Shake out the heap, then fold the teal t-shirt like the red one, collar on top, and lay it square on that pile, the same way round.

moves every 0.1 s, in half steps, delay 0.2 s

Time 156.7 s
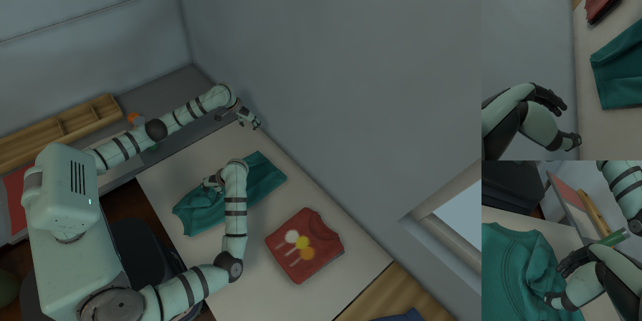C556 R468720363500600500406500534035t513516604i518563605m503563605e485702291 L503707434506598520405500530040t513487605i518434605m504435605e414683410

hold
R489506504500492500500t500501500i500499500
R481514510500486500500t500505500i500497500m500498500
R478516513500486500500t500501500i500498500
R478516513500486500500t500503500i500498500
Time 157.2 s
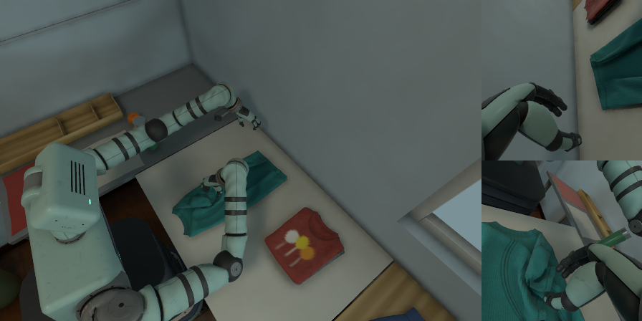C556 R467721364500600500405500530034t513516604i518563605m503563605e483703293 L503707434506598520405500530040t513487605i518434605m504435605e414683410

R479516511500484500500t501509499i500494499m500497500
R479516511502484500500t500501500i500499500m500499500
R481518510502486499500t500498500i500501500e488498518
R482520508500488498500e490496516
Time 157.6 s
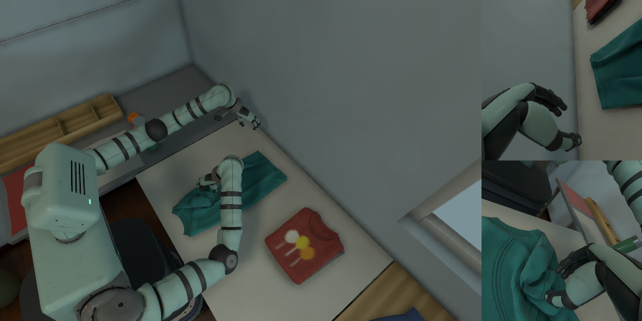C556 R462726367500600499402500518024t513523604i518558605m503560605e479703298 L503707434506598520405500530040t513487605i518434605m504435605e414683410

R488522505500492500500
R493526502
R496528499500498500500
R499526498
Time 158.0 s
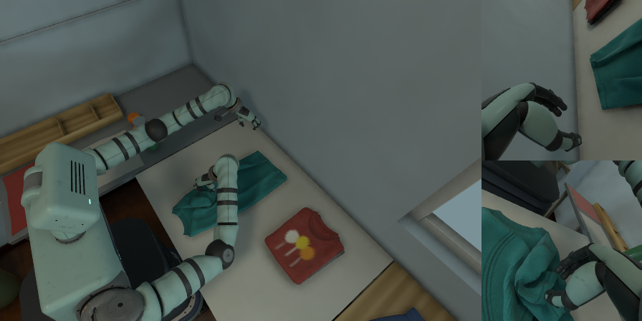C556 R459731370500600500401500511029t513519604i518560605m503560605e477704300 L503707434506598520405500530040t513487605i518434605m504435605e414683410

R499514498
R499502498
hold
hold
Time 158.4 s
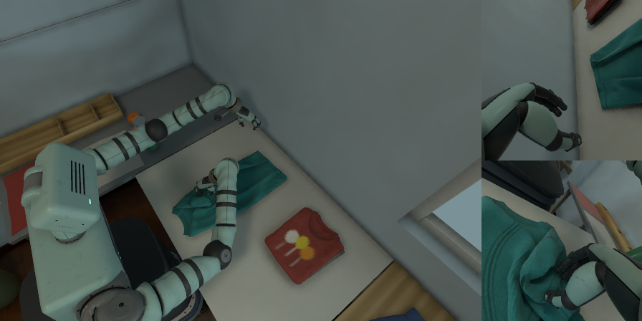C556 R459736370500600499400500510029t513519604i518560605m503560605e476706300 L503707434506598520405500530040t513487605i518434605m504435605e414683410

Rt500501500i500498500m500498500
Rt500504500i500496500m500495500
Ri500496500
Ri500496500m500495500
Rt500503500i500496500m500495500
Ri500496500m500495500
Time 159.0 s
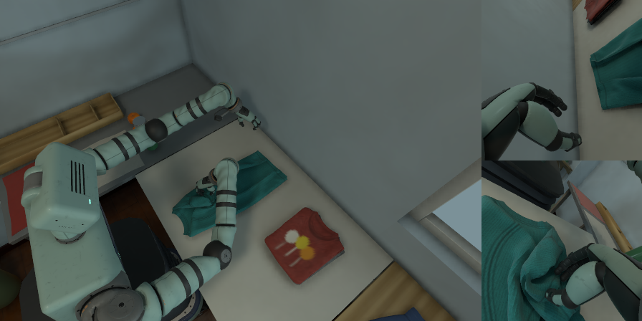C556 R459736370500600499400500510021t513522604i518556605m503555605e476706300 L503707434506598520405500530040t513487605i518434605m504435605e414683410

Rt500503500i500496500m500495500
Rt500503500i500496500m500495500
Rt500503500i500496500m500495500
Rt500503500i500495500m500495500
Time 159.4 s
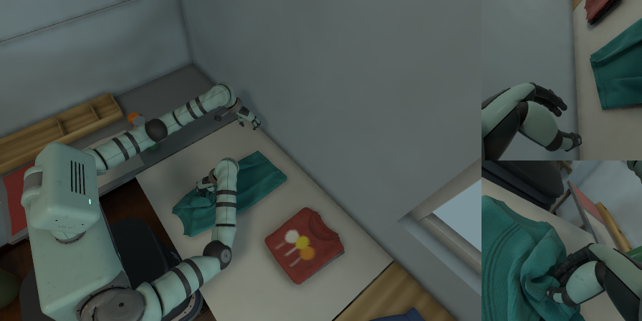C556 R459736370500600499400500510013t513525604i518551605m503549605e476706300 L503707434506598520405500530040t513487605i518434605m504435605e414683410

Rt500503500i500495500m500495500
Rt500504500i500495500m500495500
Ri500495500m500495500
Rt499504501i500495500m500495500
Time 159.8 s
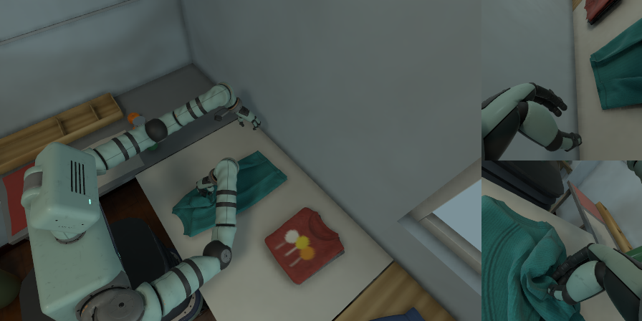C556 R459736370500600499400500510004t513528604i518546605m503543605e476706300 L503707434506598520405500530040t513487605i518434605m504435605e414683410

Rt499504501i500494499m500496500
Rt500506500i500494498
Rt500509499
Rt500508498i499498499
